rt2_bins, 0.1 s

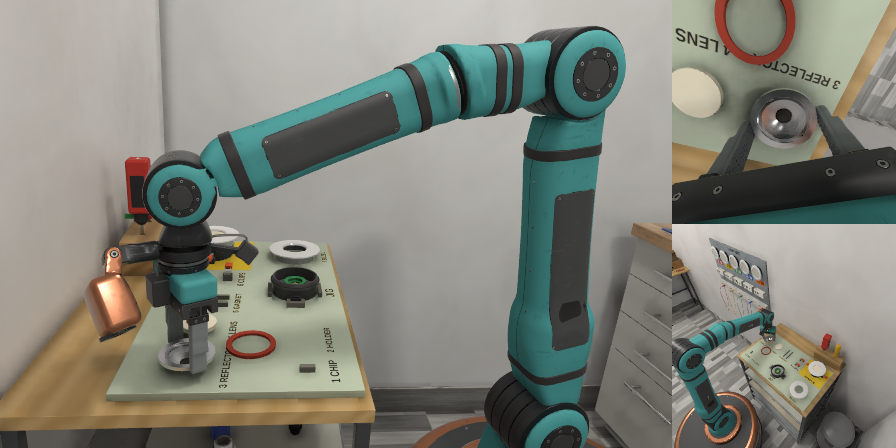R 598 257 41, 0 0 -100, -73 68 0, 74. Camera 309 818 418, 16 -94 -30, -98 -18 6

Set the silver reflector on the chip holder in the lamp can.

0 128 128 141 128 128 128 91
